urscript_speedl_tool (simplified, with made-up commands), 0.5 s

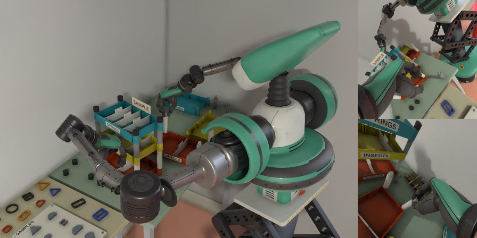R -28 846 1381, -10 99 -5, -99 -9 14, 4, tips 15 35 124, 25 52 126, 6 56 125, -10 43 56, -22 42 51. L -183 782 945, 7 99 7, -79 10 -60, 24, tips 15 -27 124, 24 -66 126, 6 -67 125, -10 -41 66, -22 -39 59. Base. Camera 978, 2 53 84, 100 -3 0

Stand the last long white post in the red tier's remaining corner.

right: speedl(in_tool([-0.001, 0.001, -0.037, 0.00, 0.00, 0.00]), a=5)
right: rq_move(213)
right: set_thumb([0.000, -0.020, 0.001])
right: set_index([0.001, 0.020, 0.000])
right: set_middle([0.000, 0.018, 0.001])
right: set_ring([0.000, -0.001, 0.003])
right: set_little([0.000, 0.000, 0.000])
left: speedl(in_tool([0.000, 0.000, 0.000, 0.00, 0.00, 0.00]), a=5)
left: rq_move(191)
left: set_thumb([0.000, 0.000, 0.000])
left: set_index([0.000, 0.000, 0.000])
left: set_middle([0.000, 0.000, 0.000])
left: set_ring([0.000, 0.000, 0.000])
left: set_little([0.000, 0.000, 0.000])
set_base([0.000, 0.000, 0.000])
